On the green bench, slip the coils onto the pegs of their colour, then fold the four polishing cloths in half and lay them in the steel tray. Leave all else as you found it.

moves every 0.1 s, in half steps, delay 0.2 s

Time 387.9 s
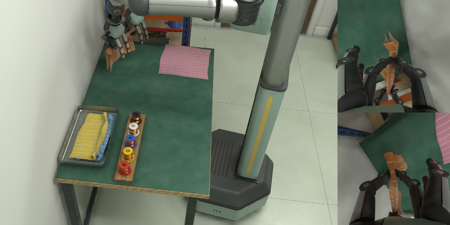C546 R464782663483597516583523449000t500487646i523578645m500504648r477578645e559753670 L442779630484597516417478551000t500510646i523420644m500493648r477420644e485679558

R496490476496514504500 L479492483496514504500
R499494484498510504500 L487492491498508504500
R499496492498504502500 L494494496498504502500
hold
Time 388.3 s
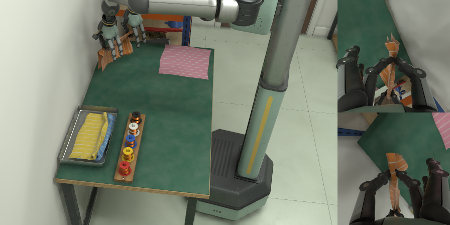C546 R463781657481597516576524440000t500487646i523578645m500504648r477578645e557752669 L436777626481597516424476560000t500510646i523420644m500493648r477420644e485677557

hold
hold
hold
hold
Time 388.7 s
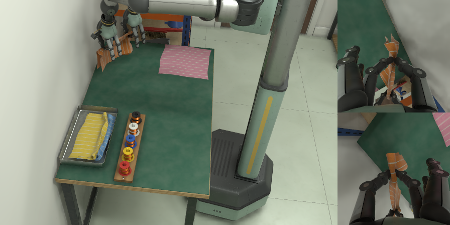C546 R463781657481597515576524439000t500487646i523578645m500504648r477578645e557752669 L436777627481597515424476561000t500510646i523420644m500493648r477420644e485676558

hold
hold
hold
hold
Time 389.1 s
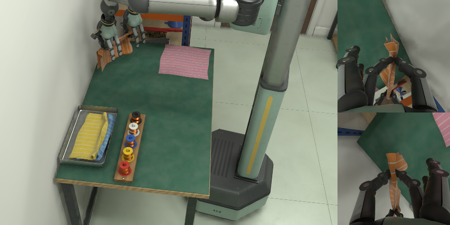C546 R463781657481597515576524439000t500487646i523578645m500504648r477578645e557752669 L436777626481597515424476561000t500510646i523420644m500493648r477420644e485676558

L504498500
B501501504
B503504514
B505507527
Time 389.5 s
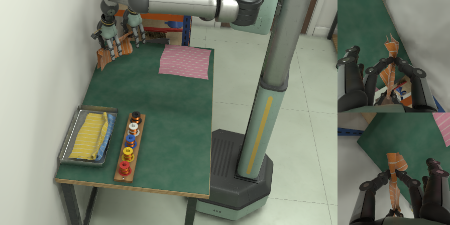C546 R463781657481597515576524439000t500487646i523578645m500504648r477578645e557752669 L436777626481597515424476561000t500510646i523420644m500493648r477420644e485676557

B507511539
L500500494 B510514550
B512517560
B512519566
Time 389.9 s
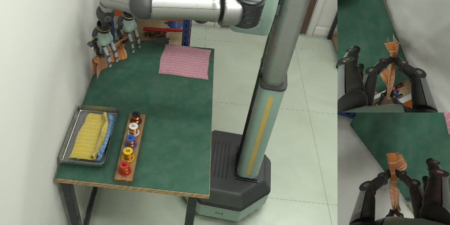C546 R454781636480597512582524449000t500487646i523578645m500504648r477578645e546752659 L430777603480597512418476551000t500510646i523420644m500493648r477420644e488677540

B513520571
B513520573
B513520572
B512519569
